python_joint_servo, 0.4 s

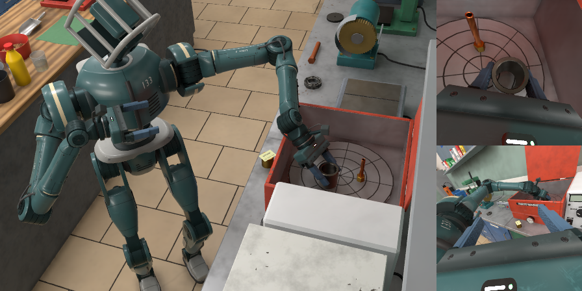R joints 46 32 -25 144 -94 54 9, 284 13 362, 8 99 -8, 99 -8 -7, 110. L joints 109 72 -120 102 -132 55 73, 566 462 142, 66 31 -68, 43 -90 0, 59. Torso joints 431. Camera 1398 -199 1254, -69 26 -68, 42 90 -8
right.servo_j([0.811, 0.564, -0.443, 2.510, -1.634, 0.951, 0.164])
right.gripper.move(0.110)
left.servo_j([1.909, 1.253, -2.088, 1.779, -2.300, 0.967, 1.273])
left.gripper.move(0.059)
torso.move(0.431)

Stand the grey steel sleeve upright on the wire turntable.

right.servo_j([0.810, 0.564, -0.442, 2.511, -1.633, 0.951, 0.163])
left.servo_j([1.914, 1.248, -2.102, 1.778, -2.305, 0.962, 1.283])
left.gripper.move(0.045)
